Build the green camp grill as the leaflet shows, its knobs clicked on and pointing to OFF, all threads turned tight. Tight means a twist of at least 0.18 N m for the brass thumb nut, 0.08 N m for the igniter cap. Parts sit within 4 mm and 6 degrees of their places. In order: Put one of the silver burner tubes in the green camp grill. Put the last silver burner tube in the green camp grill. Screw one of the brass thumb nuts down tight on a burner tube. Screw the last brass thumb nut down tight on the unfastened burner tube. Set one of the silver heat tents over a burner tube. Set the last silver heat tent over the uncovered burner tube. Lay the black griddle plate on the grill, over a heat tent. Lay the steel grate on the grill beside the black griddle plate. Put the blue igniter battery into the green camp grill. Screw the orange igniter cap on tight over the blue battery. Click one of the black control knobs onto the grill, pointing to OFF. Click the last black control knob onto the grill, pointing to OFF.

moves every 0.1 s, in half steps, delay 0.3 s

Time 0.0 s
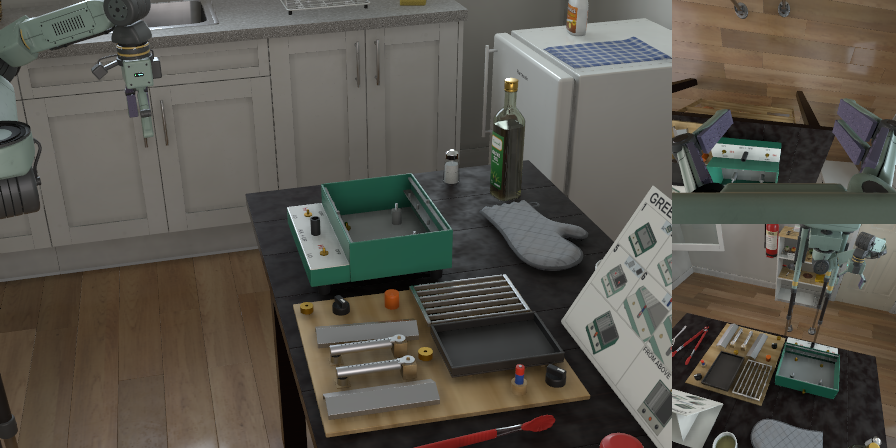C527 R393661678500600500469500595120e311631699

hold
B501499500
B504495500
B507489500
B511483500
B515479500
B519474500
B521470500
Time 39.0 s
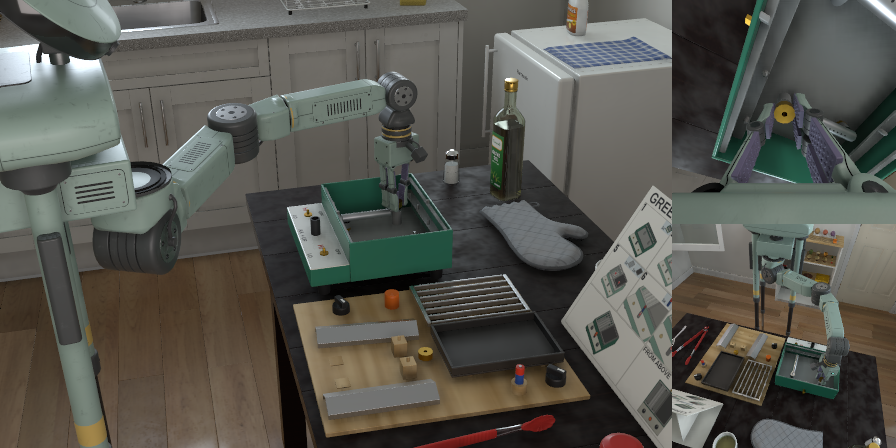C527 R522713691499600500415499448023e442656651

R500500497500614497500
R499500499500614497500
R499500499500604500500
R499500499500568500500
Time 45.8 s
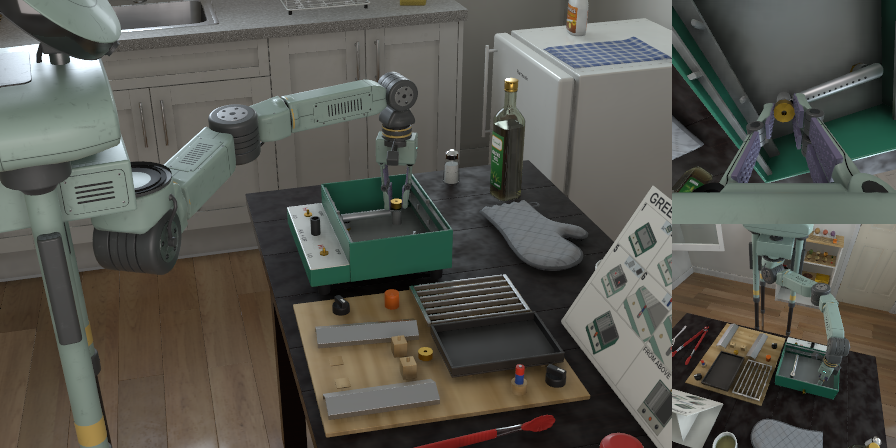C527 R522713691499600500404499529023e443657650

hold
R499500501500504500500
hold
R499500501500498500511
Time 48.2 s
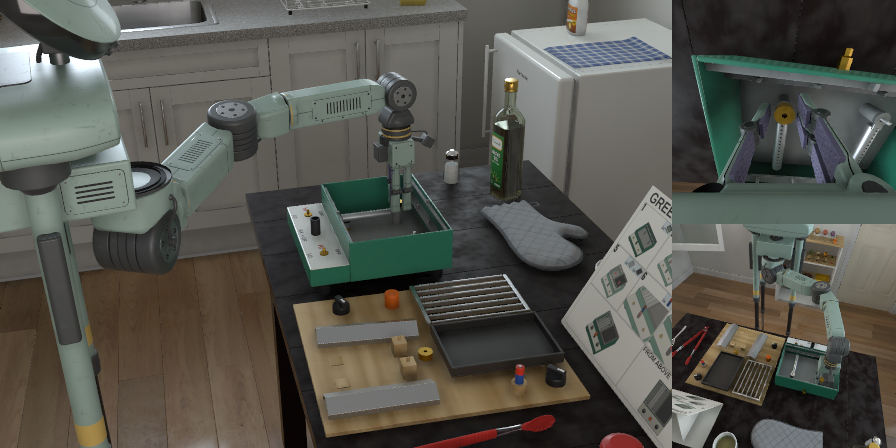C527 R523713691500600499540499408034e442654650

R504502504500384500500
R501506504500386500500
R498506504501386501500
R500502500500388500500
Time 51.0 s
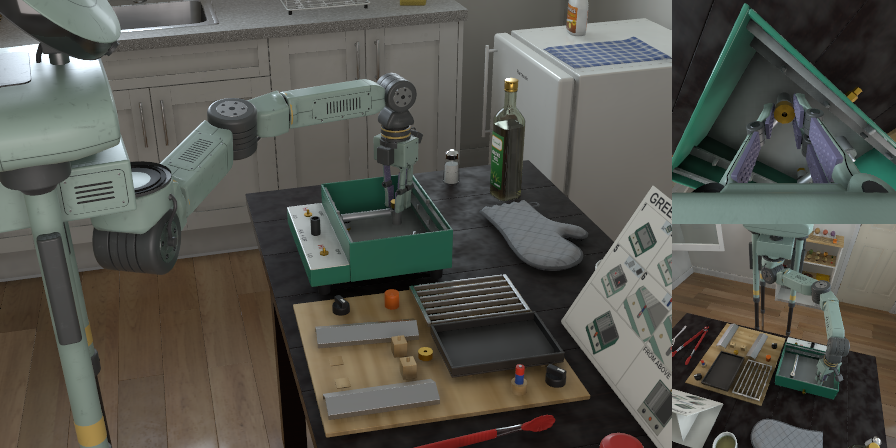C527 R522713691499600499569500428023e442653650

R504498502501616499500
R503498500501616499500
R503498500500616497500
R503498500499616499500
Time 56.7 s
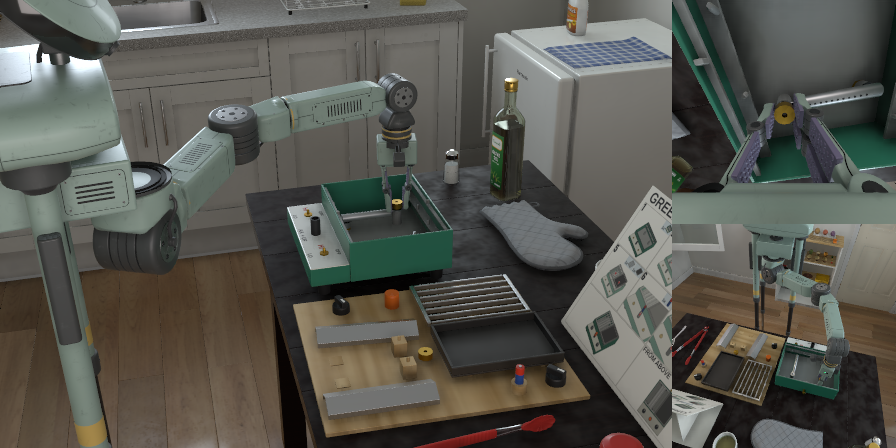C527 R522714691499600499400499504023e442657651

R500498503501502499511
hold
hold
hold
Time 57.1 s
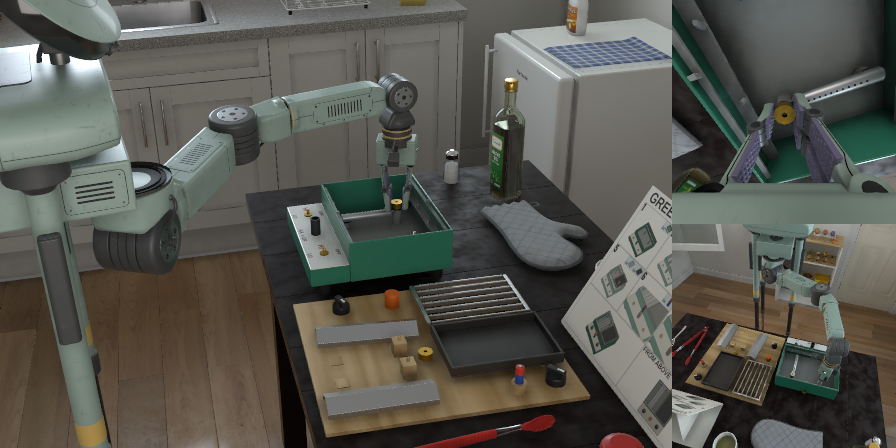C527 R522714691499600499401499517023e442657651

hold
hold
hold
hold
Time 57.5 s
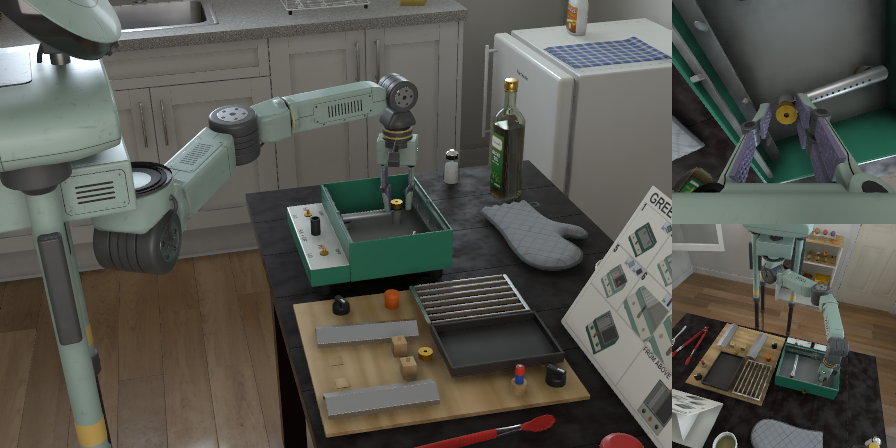C527 R523714691500600499402500518033e442657651

R500474500
R500446497500498500508
R502428482500492500500
R503430462500482500500
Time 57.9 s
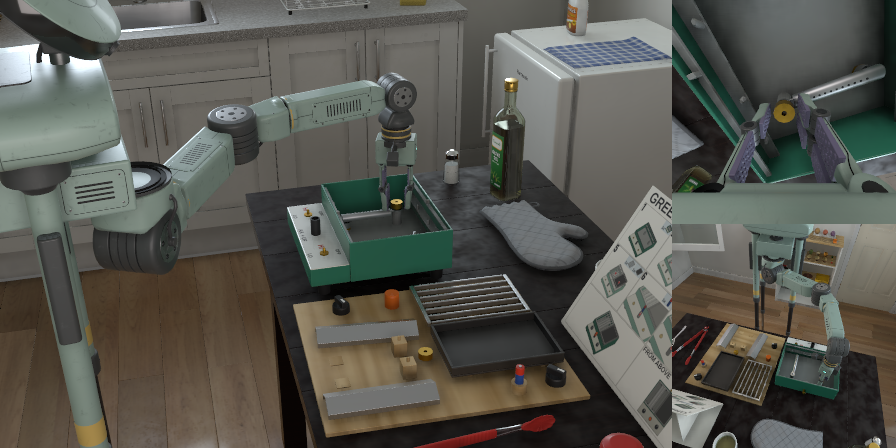C527 R522713691500600500402500518034e442657651

R504454431500468500500
R504484405500454500500
R506500390500450500500
R506502390499448501500
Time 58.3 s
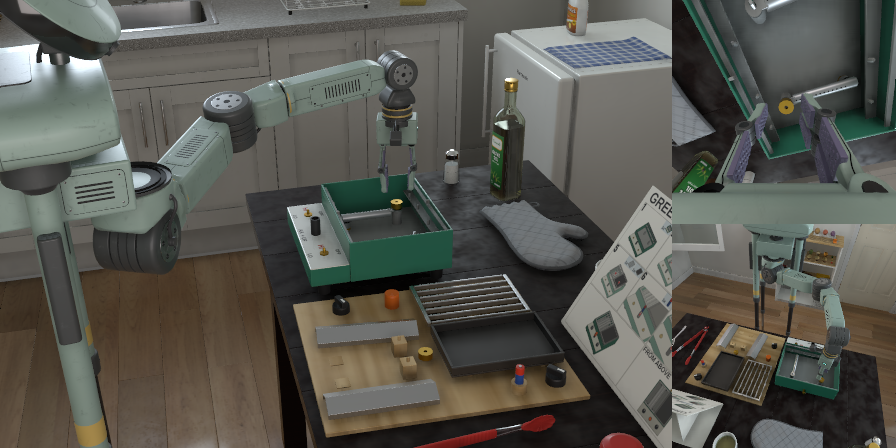C527 R523699686500600500400500508042e441650650

R506500390497448500500
R505500388497448500500
R505500388499448501500
R506500393499448501500
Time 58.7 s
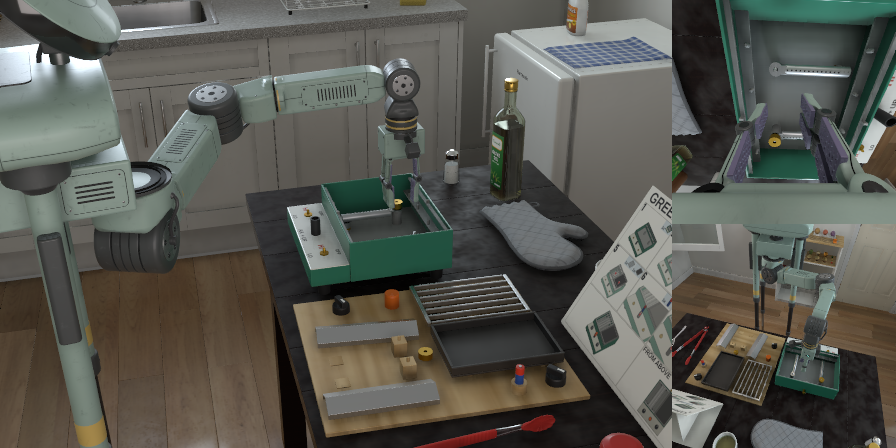C527 R523698663500600501404500472042e434646651

R506500393497448500500
R506502390497448500500
R506510390497448500500
R506518393499448501500e530492488
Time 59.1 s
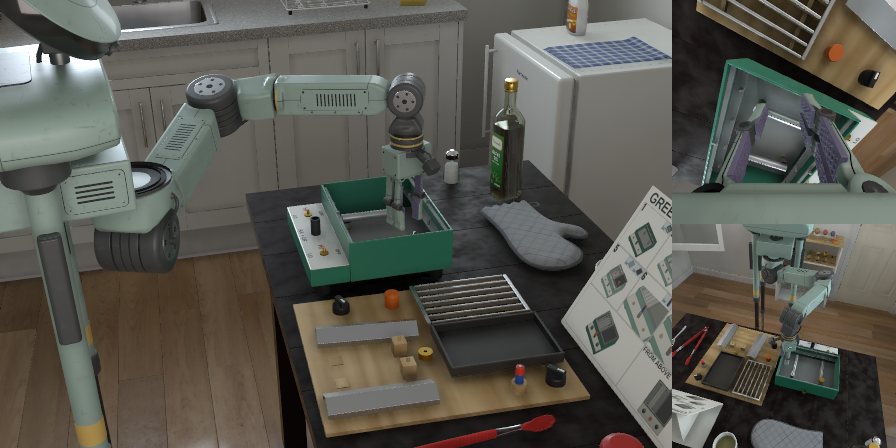C527 R524698640500600501422501438042e434642650

R505526397499450501500
R505532397500450500500
R506534398500452500500
R506534398497452500500
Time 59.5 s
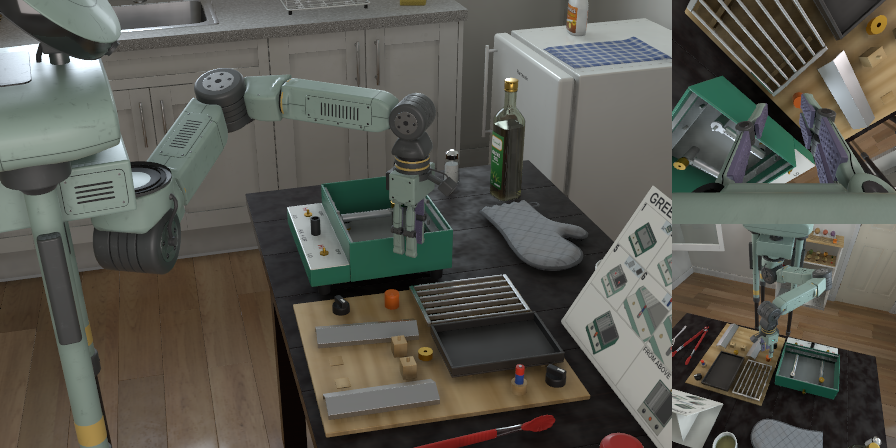C527 R525701617500600501451500413042e439638647

R505534397497450500500e553524483
R504534400500450500500e554528482
R506534401500452500500e559516472
R506532410500456500500
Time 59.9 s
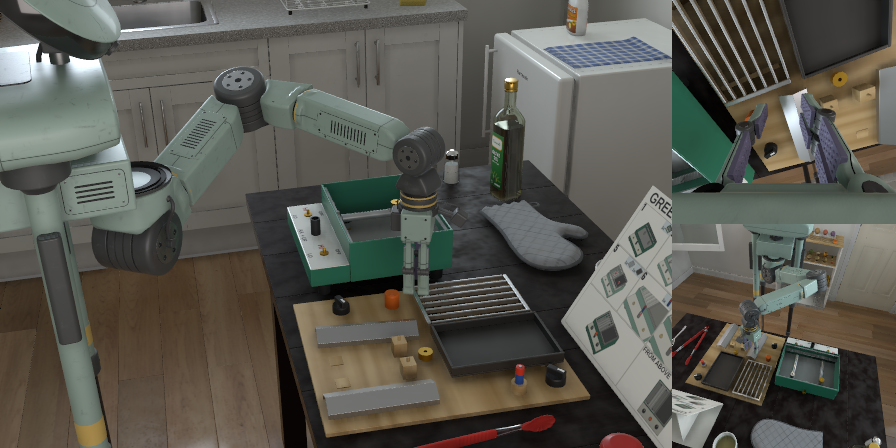C527 R526708595500600500484500401042e449636643

R502534435499468499500
R500534462499482499500
R501522483497492500500
hold
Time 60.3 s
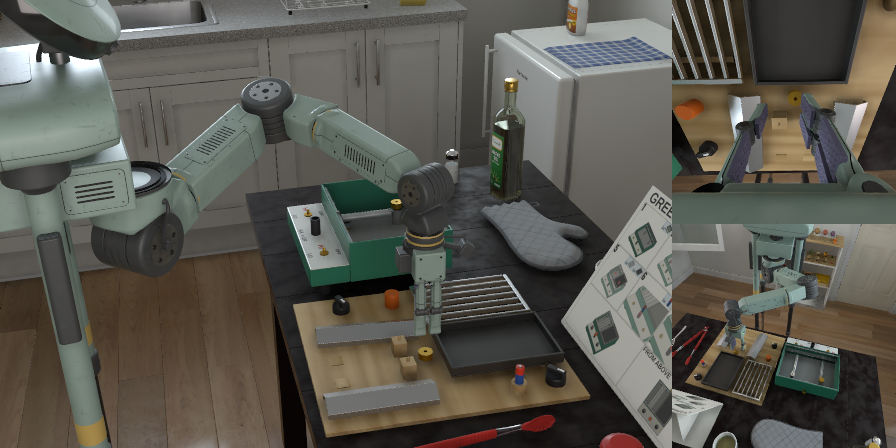C527 R527716574500600501518501402042e461640637

hold
R501498501500500500500
hold
hold
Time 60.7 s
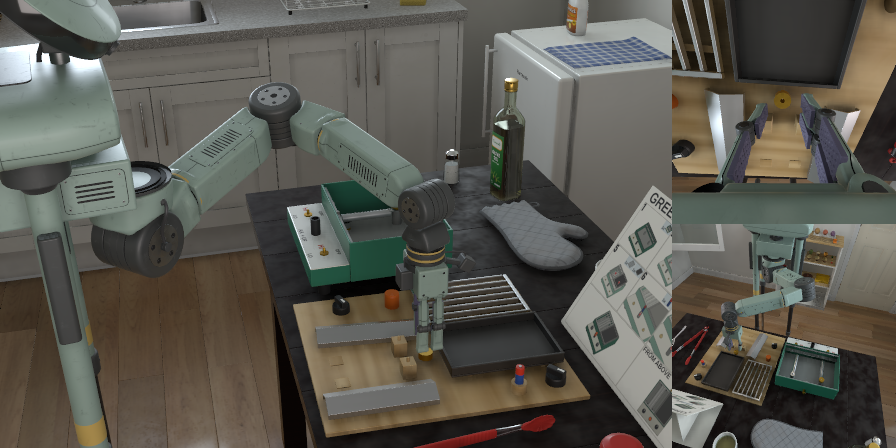C527 R527720571500600500523500403042e465642635

hold
R501504501500514500500
R503510503500528500500
R503522503500524500500
R500530503500514500500
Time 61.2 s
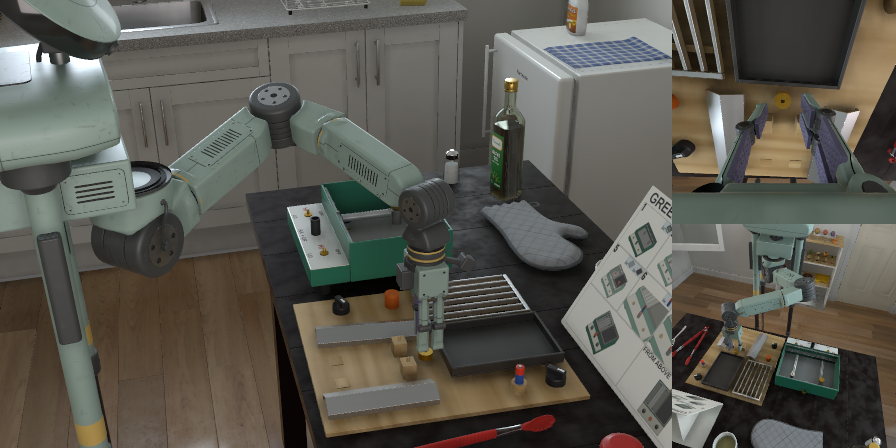C527 R527719571500600500523500403042e465642635

R501536501
R500538500
R500524500
hold
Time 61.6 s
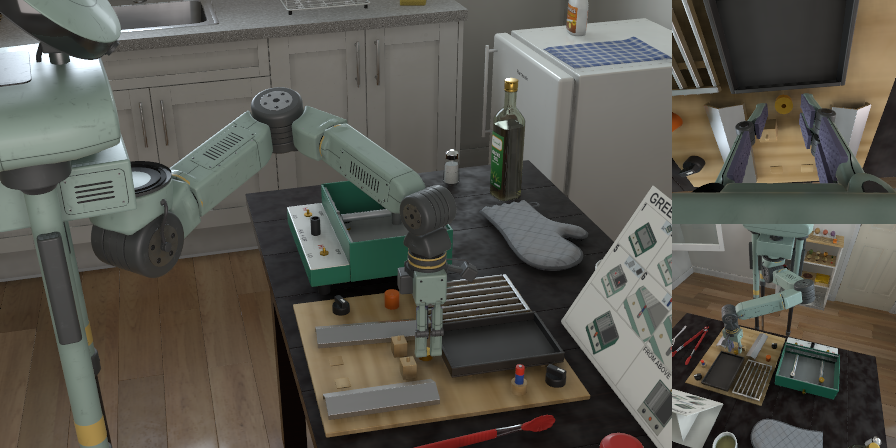C527 R527723572499600500508500400042e465645635

hold
R500500500500500500460
R500500500500500500460
R500500500500500500460
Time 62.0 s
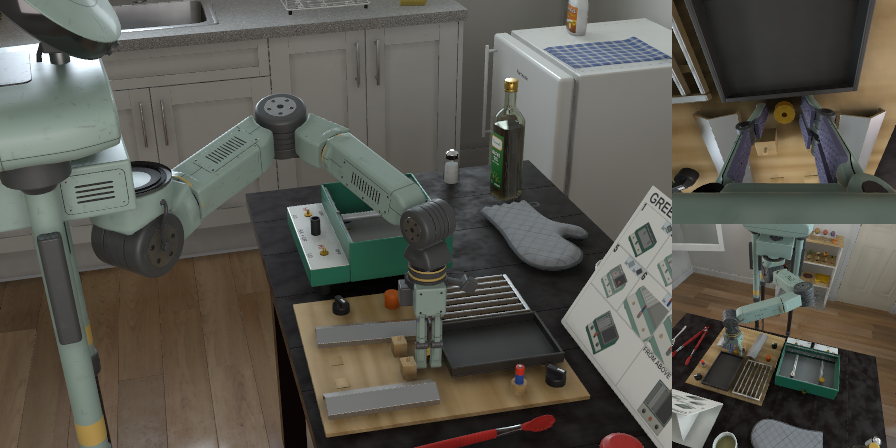C527 R527729572500600500507500400042e466647635

R500498500500500500461
hold
R500500500
hold
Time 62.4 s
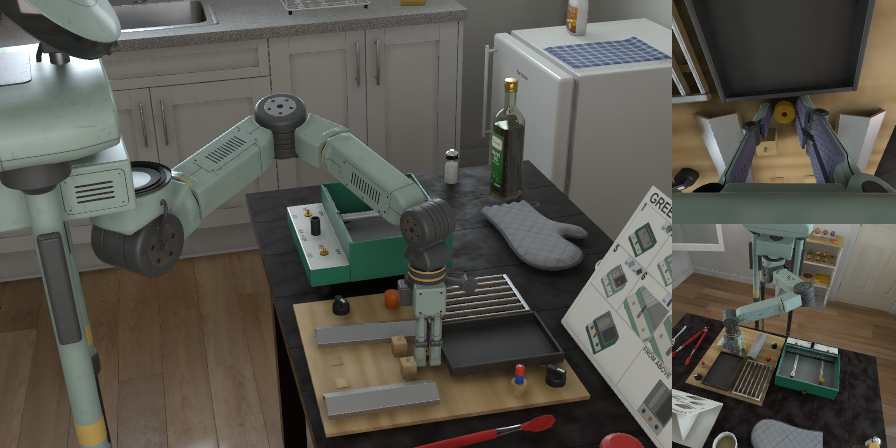C527 R527729572500600500507500400028e466647635

hold
hold
hold
hold
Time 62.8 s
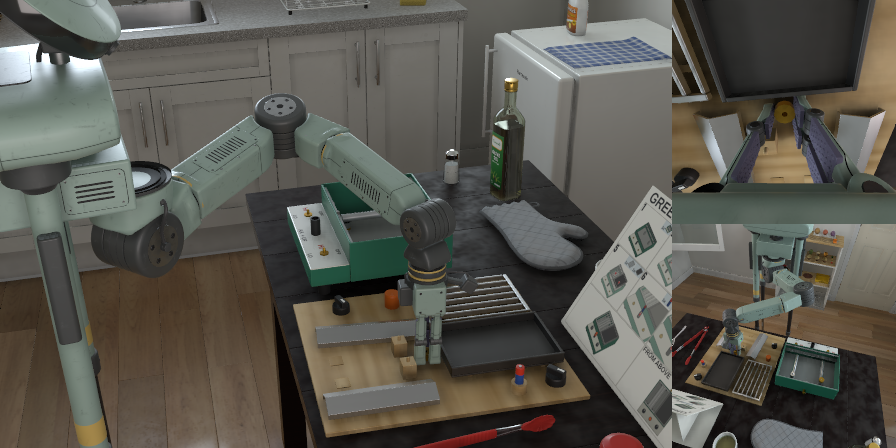C527 R527729572500600500507500400023e466647635

hold
R500478500
R499456501500498500500
R500438511500490500500
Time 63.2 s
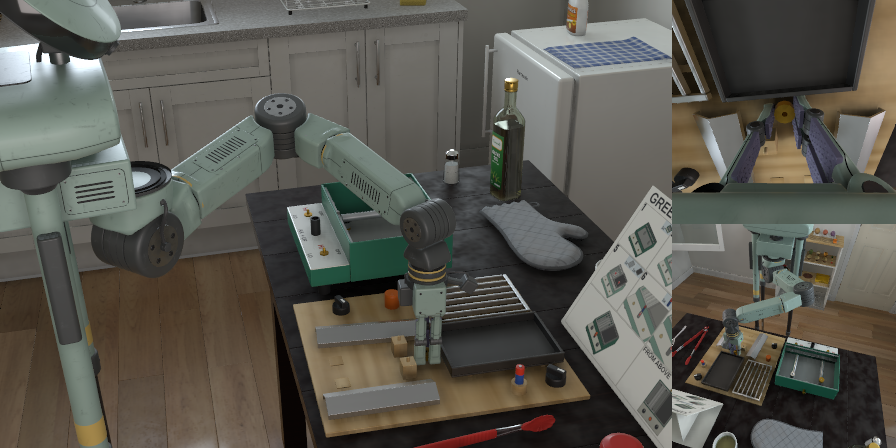C527 R527729572499600500507500400023e466647635

R501434524500478500500
R501446551500452500500
R500462576500428500500
R502472589500418500500e451500530
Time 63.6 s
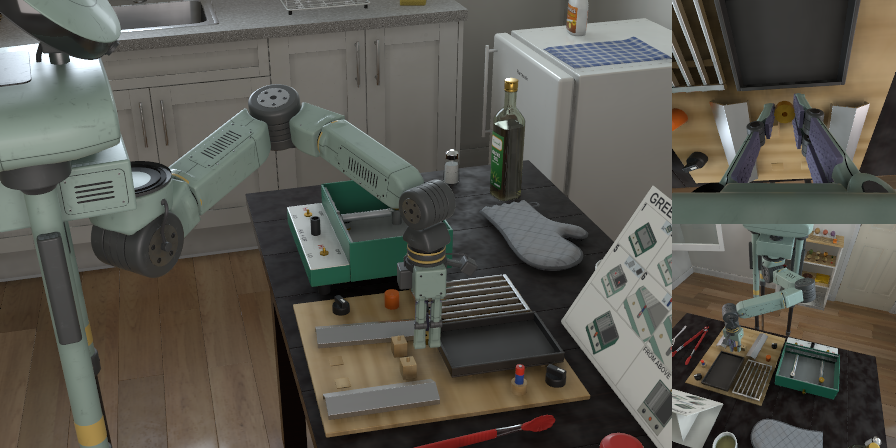C527 R527719573500600500512500401023e464643635

R501472592501414501500e455508528
R501472592501412501500e457494521
R501470592500412500500e457484516
R500470591500414500500e463504519
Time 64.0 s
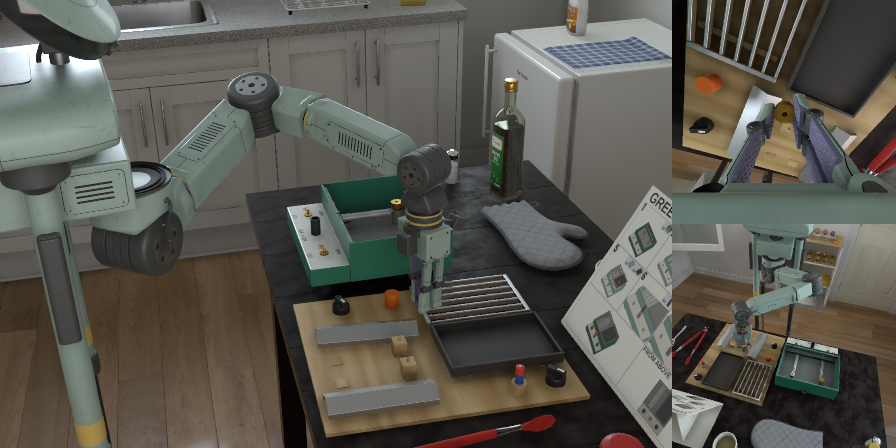C527 R528711589500600500560500420023e455638640

R500472591500414500500e466506516
R500472593501412501500
R502472589501416501500e477496508
R502476589500416500500e483510511
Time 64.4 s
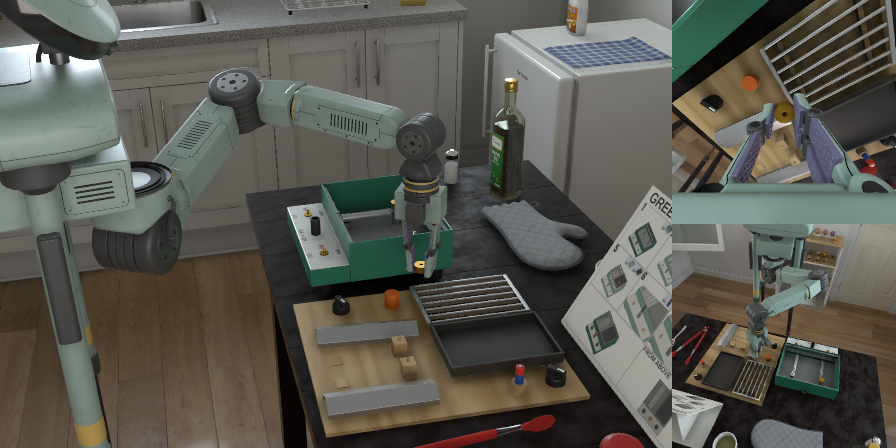C527 R528704609500600499596500474023e446638645

R501484592500414500500e483504508
R500490591501414501500e487494501
R500494588501416501500
R500500591500414500500
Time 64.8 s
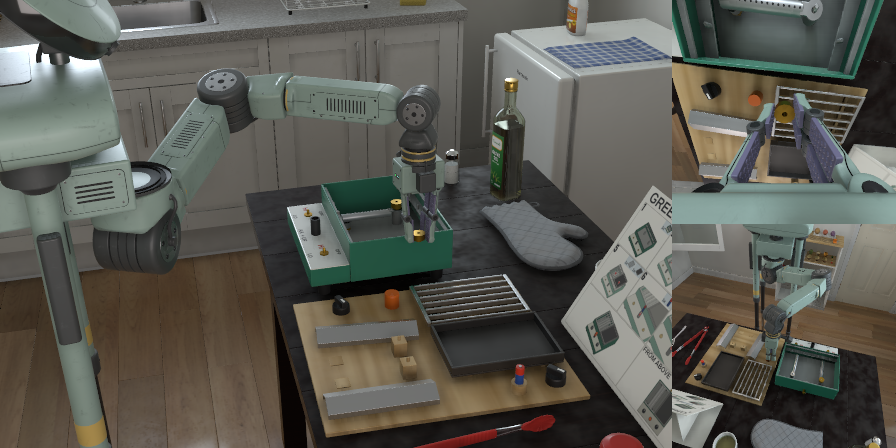C527 R528699629500600499593500537023e440638647

R502504586501418499500
R501522568501434499500
R501540545503458500500
R501552521501480501500
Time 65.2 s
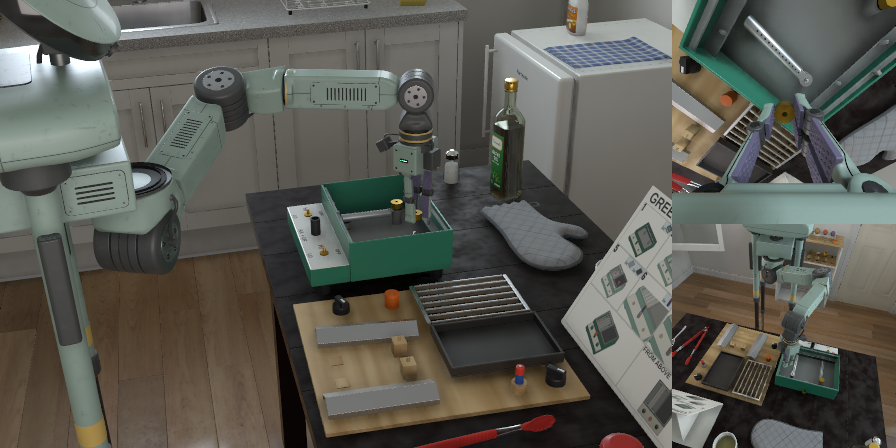C527 R529698648500600499553501585023e438637647

R501546504500494500500
R500528500
hold
hold
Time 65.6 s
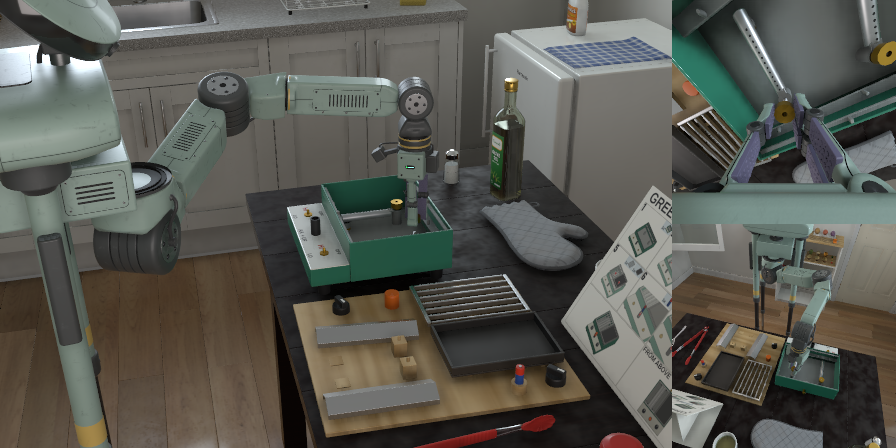C527 R529706656500600500528500596023e439640648

hold
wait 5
R500502500500490500500
R501504501500482500500
R501508501500486500500
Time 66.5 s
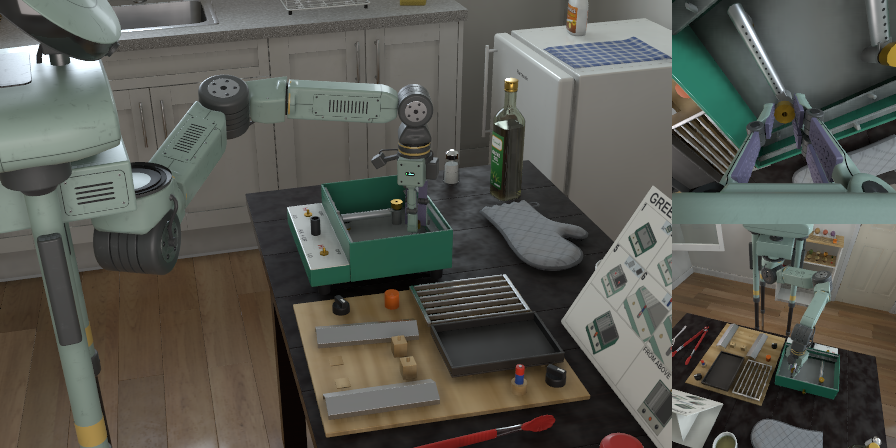C527 R529709656500600500528500596023e439642648

R500514500
R500518500
R500518500
hold
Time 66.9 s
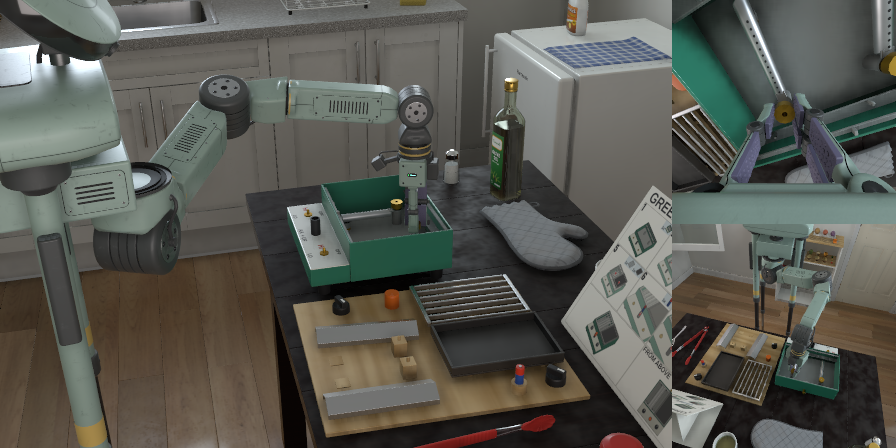C527 R529709657500600500520500598023e439642648

R500504500
hold
hold
R500502500500504500500
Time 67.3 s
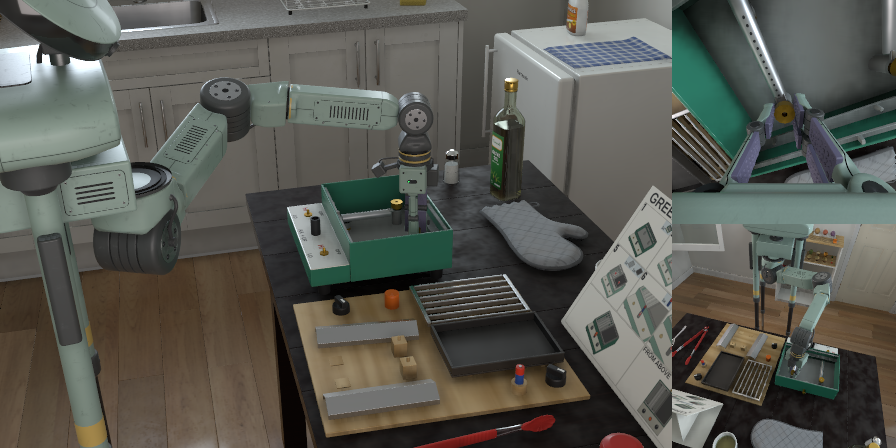C527 R529713657500600500520500598023e439643649

R500502500500518500500
R499502501500554500500
R499502501500592500500
R500500503501608499500
R500500503501612499500
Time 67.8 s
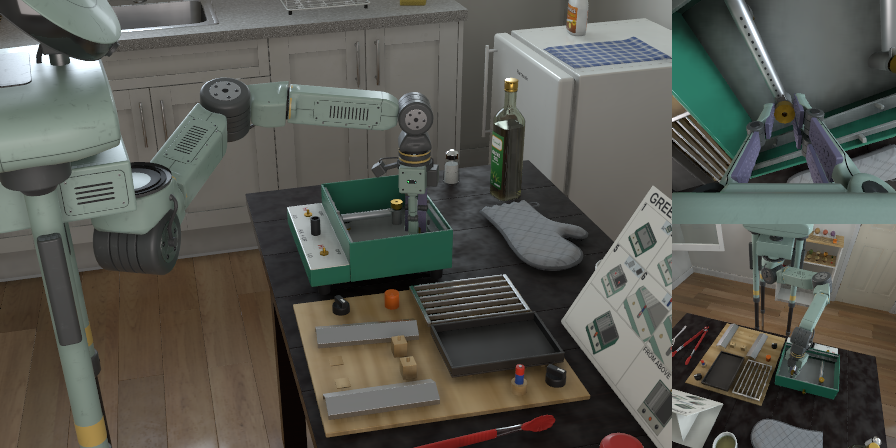C527 R529713657500600500525500597023e439643649

R500500503501614499500
R501500504501616499500
R501500504501616499500
R503500503500614497500
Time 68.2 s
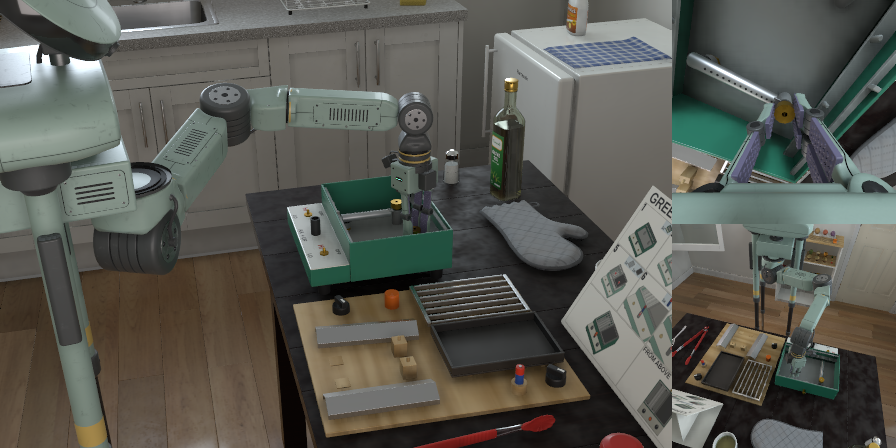C527 R529713657500600500583500555023e439646650

R503500503500612497500
R504500504500614497500
R506500503500612497500
R506500503500614497500
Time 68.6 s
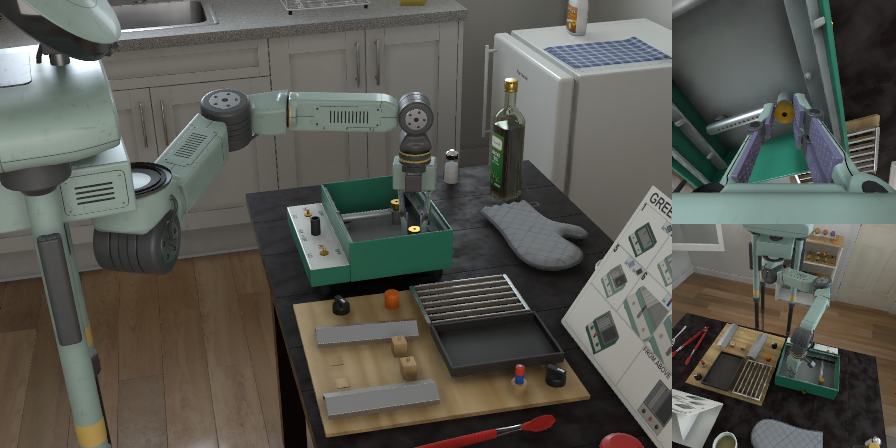C527 R529713657499600500597500475023e439649650

R504500502500612497500
R506500500500614497500
R506500500500614497500
R506500500499612496500
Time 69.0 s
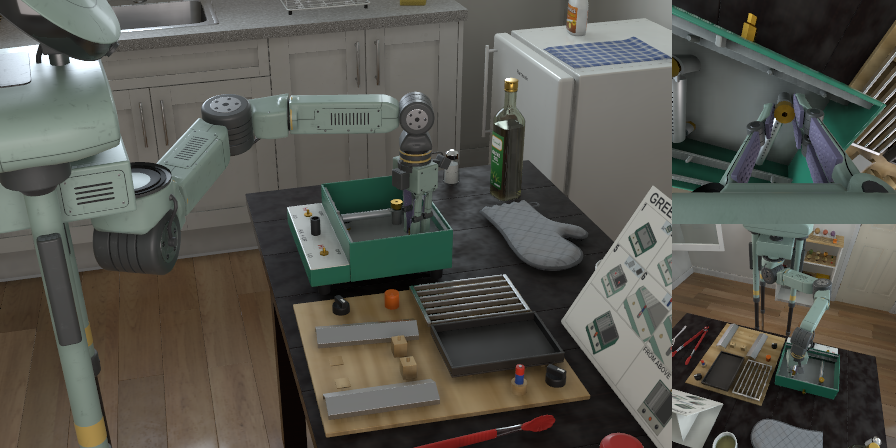C527 R529713657499600500546500411023e440652651

R506500500497614497500
R504500499499616499500
R504500499499616499500
R503500497499614499500
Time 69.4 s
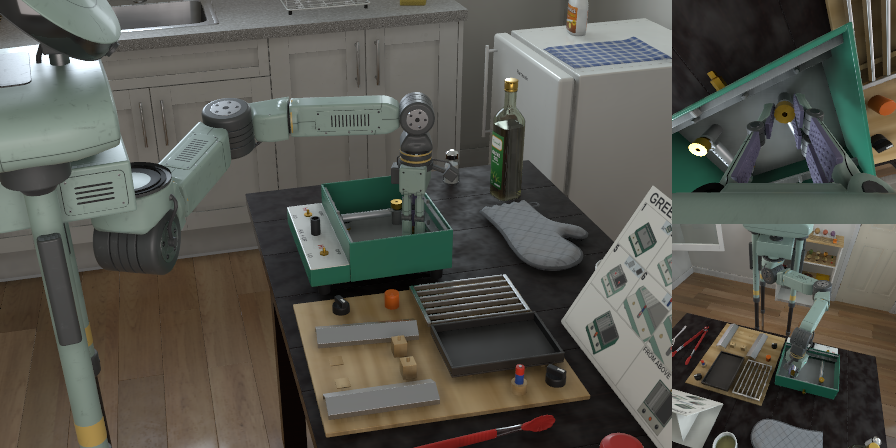C527 R529713657499600500466500406023e440654651

R503500497499614499500
R503500497499616499500
R501500499499614499500
R500500497499616499500
